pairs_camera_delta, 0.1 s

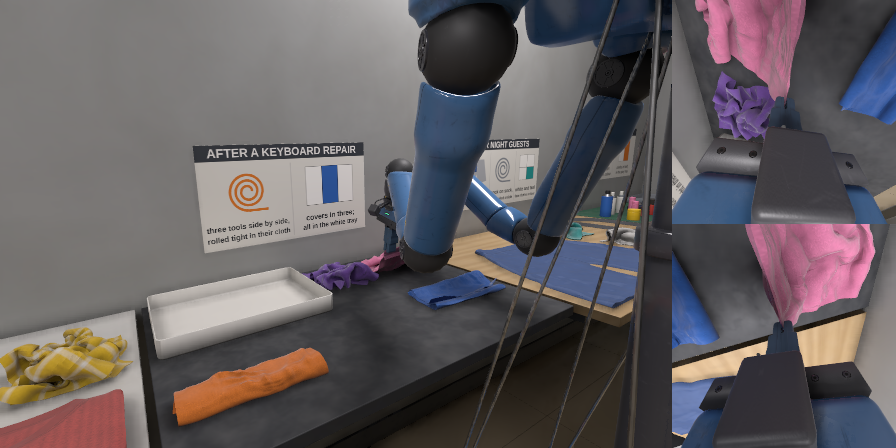R 323 44 1147, -7 93 37, -51 -35 79, 2. L 157 68 1037, -6 93 37, 50 35 -79, 2. Base. Camera 388, -4 -98 -20

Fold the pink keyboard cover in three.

R: position x=+8 y=-22 z=-10 rotation rx=+3.4 ry=-0.5 rz=+2.0 grip=+1 | L: position x=+0 y=-19 z=-9 rotation rx=+3.6 ry=-0.7 rz=+2.7 grip=+1 | base forward=+0 left=+0 turn_left=+0.0
